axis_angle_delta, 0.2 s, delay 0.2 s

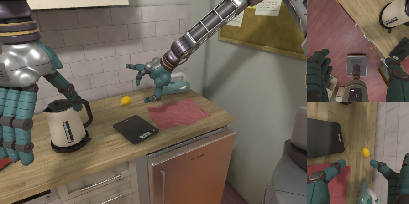R 692 -610 175, 64 -18 -75, 58 -52 62, 90, tips 0 -61 232, 37 163 208, 0 58 234, -37 163 208. L 752 -30 328, 0 0 -100, 0 -100 0, 202, tips 0 120 232, 37 -117 234, 0 -117 234, -37 -117 234. Camera 327 312 640, 28 -83 -48, -95 -30 -3

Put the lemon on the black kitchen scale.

right position: 3.5 -1.2 -1.1; rotation: 0.27 -0.31 -0.91 26.4; gripper: 9.0; thumb: 0.0 0.1 0.0; index: 0.0 0.1 -0.1; middle: 0.0 -0.1 0.0; ring: 0.0 0.1 -0.1
left position: 0.0 -0.1 0.0; rotation: -0.39 -0.92 -0.09 0.1
